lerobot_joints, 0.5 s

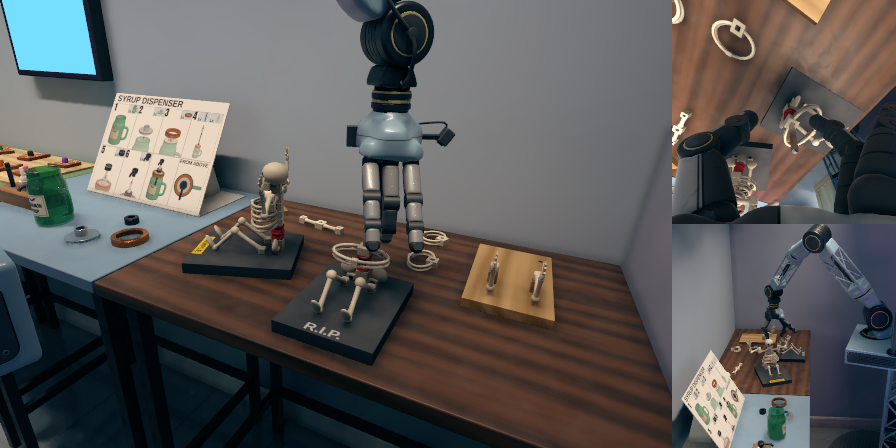R joints -17 36 -31 112 27 39 108, 660 -78 135, 0 -1 -100, -74 -67 1, 70, tips 0 -48 175, 30 123 159, 0 46 178, -30 124 157. Torso joints 569. Camera 135 -423 380, 70 60 -38, 66 -75 3
{"j1.pos": -17.3, "j2.pos": 35.7, "j3.pos": -31.0, "j4.pos": 112.3, "j5.pos": 26.9, "j6.pos": 39.4, "j7.pos": 107.7, "grip.pos": 46, "thumb_x.pos": 0.0, "thumb_y.pos": -47.6, "thumb_z.pos": 175.5, "index_x.pos": 30.3, "index_y.pos": 122.9, "index_z.pos": 158.7, "middle_x.pos": 0.0, "middle_y.pos": 45.7, "middle_z.pos": 177.9, "ring_x.pos": -30.3, "ring_y.pos": 124.4, "ring_z.pos": 157.0, "t1.pos": 568.8}

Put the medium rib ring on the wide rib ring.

{"j1.pos": -8.0, "j2.pos": 35.8, "j3.pos": -19.4, "j4.pos": 108.0, "j5.pos": 17.2, "j6.pos": 38.3, "j7.pos": 72.1, "grip.pos": 46, "thumb_x.pos": 0.0, "thumb_y.pos": -48.5, "thumb_z.pos": 175.5, "index_x.pos": 30.3, "index_y.pos": 125.1, "index_z.pos": 156.8, "middle_x.pos": 0.0, "middle_y.pos": 46.4, "middle_z.pos": 178.0, "ring_x.pos": -30.3, "ring_y.pos": 124.3, "ring_z.pos": 157.2, "t1.pos": 568.8}
